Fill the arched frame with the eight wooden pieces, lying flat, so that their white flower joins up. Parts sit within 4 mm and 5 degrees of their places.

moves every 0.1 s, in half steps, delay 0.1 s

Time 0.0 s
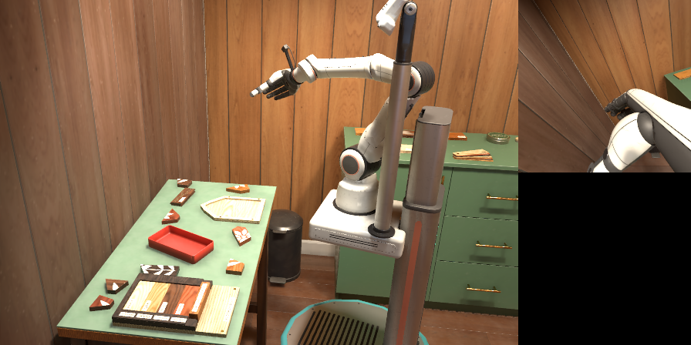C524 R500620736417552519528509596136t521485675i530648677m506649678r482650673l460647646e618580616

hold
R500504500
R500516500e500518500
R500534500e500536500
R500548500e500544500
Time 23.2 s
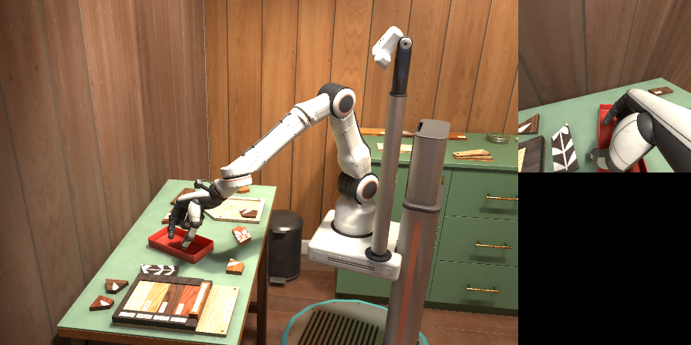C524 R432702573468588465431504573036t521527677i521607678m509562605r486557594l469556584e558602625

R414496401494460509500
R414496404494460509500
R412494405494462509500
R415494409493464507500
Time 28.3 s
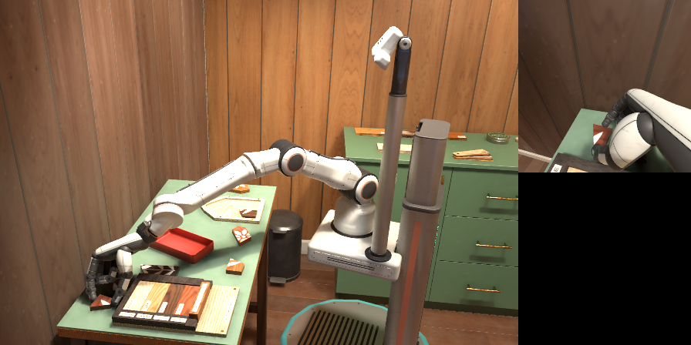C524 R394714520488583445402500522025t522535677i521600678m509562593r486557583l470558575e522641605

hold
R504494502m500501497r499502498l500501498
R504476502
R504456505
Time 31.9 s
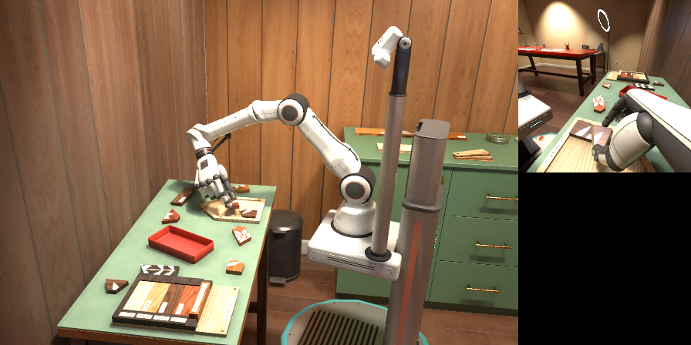C524 R474706654554582484485491402026t521534676i521600678m509564589r486561580l469559572e531619666

hold
hold
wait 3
R502500499
hold
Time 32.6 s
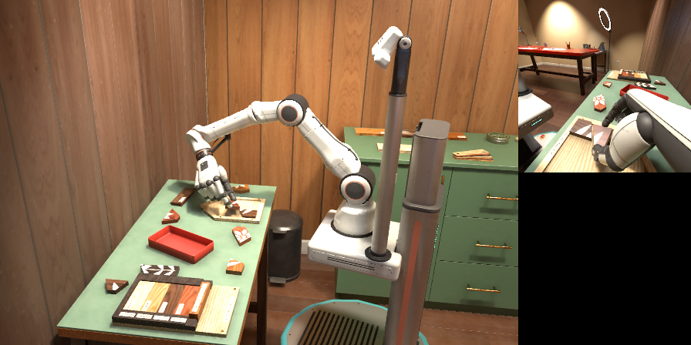C524 R474706654554583485486491401026t521535676i521600678m509564589r486561580l469559572e530620666

hold
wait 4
R506500488499502498500
R512502476
R512502476
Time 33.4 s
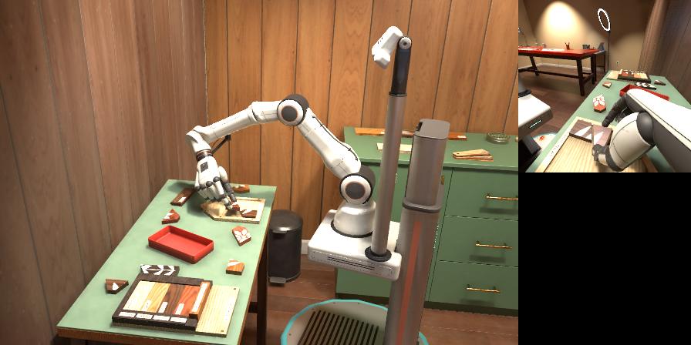C524 R475707651555582484485491401026t521534676i521600678m509564589r486561580l469559572e531619665

R508500484
R504500492
R503504498
R503510500
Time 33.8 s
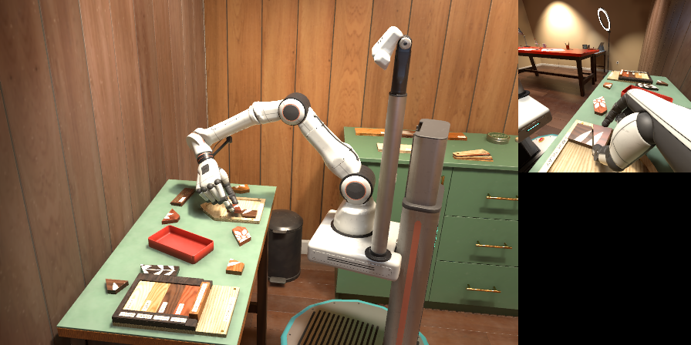C524 R476708649555582484485491401026t521535676i521600678m509564589r486561580l469559572e531618664

R503516500
R503516500
R503512500
R504506499
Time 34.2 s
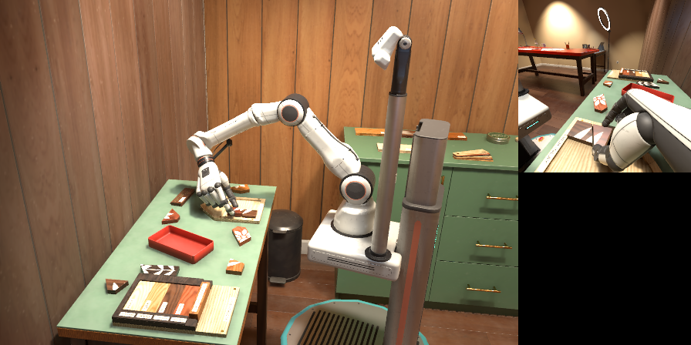C524 R476711649555582484485491401026t521535676i521600678m509564589r486561580l469559572e531619664

R506502498
R509500499
R509500499
hold
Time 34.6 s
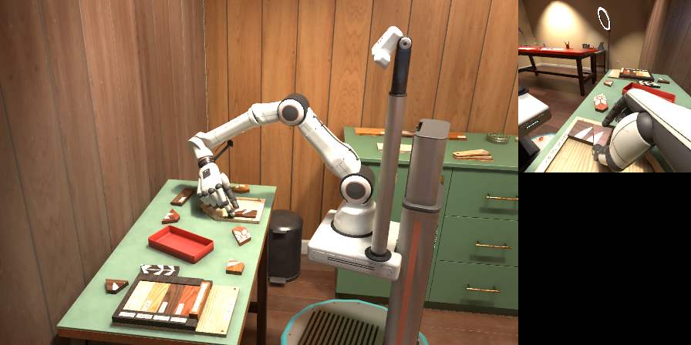C524 R477712649555582484485491401026t521535676i521600678m509564589r486561580l469559572e531619664

hold
R504498499499500498500t501509498i502490498
Rt500503500i500497500
R503500500t500499500i500501500
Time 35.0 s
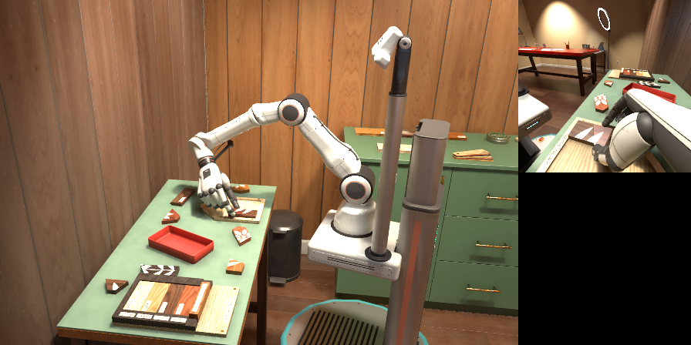C524 R477712649556582484485491402026t521534676i521600678m509564589r486561580l469559572e531619664

Rt500499500i500501500
Rt500498500i500502500
Rt500498500i500502500
Rt500494500i500505500m500499503r500499502l500499502
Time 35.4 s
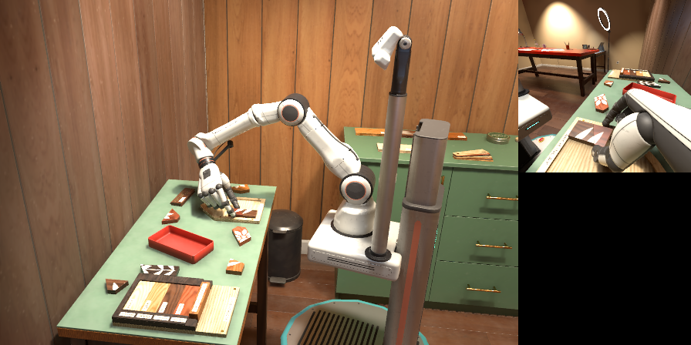C524 R477712649556581484485491402030t521533676i521603678m509564589r486561580l469559572e531619664

Rt500493500i500504500m500499508r500496505
Rt500493500m500499508r500497509l501497507
Rt500495500m500500509r500499506l501498504
Rm500500508r500500504l501498507
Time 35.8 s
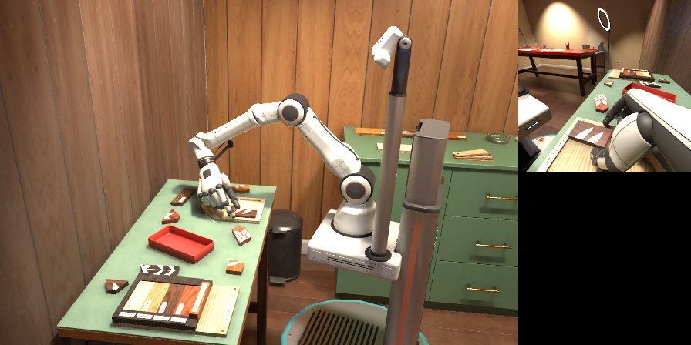C524 R477712649556581484485491402038t522526676i521607678m509563598r486557588l469556578e531619664

R502498496i501499500m500499507r500500503l501499506
R500498493m500500503
R500498490m500500502r500500503
R503498490t500501501r500500503l500500501
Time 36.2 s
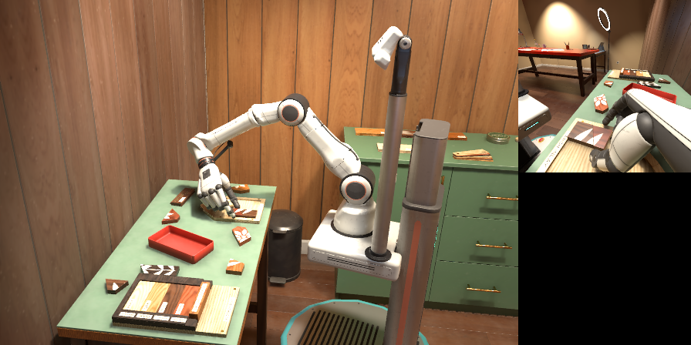C524 R477712647556581484485491402039t522524676i522606678m509562604r486557591l470555584e531619663

R504498492t500502501l500500501
R504498495t499503500r500500502
hold
Rt499503500
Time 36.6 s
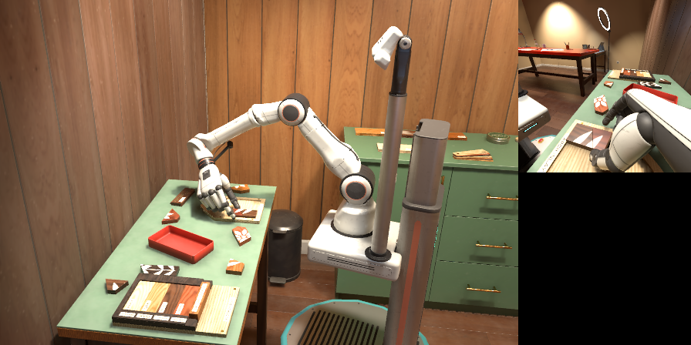C524 R477712646556581484485491401038t522525677i522606678m509562605r486557594l470555585e531618663

R502500506t499503500
R503500510
R504500509
hold
